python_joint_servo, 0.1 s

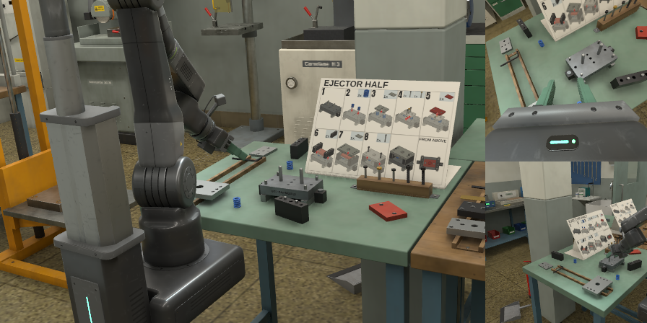R joints -18 4 125 110 -29 102, 385 24 143, 69 -25 -68, -41 -91 -8, 44. Torso joints 456. Base. Camera -935 -911 652, 78 54 -31, 55 -83 -8
arm.servo_j([-0.323, 0.070, 2.187, 1.912, -0.507, 1.787])
arm.gripper.move(0.044)
torso.move(0.456)
base.move(0.000, 0.000, 0.000)

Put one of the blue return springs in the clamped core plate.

arm.servo_j([-0.402, 0.150, 2.211, 1.975, -0.638, 1.896])
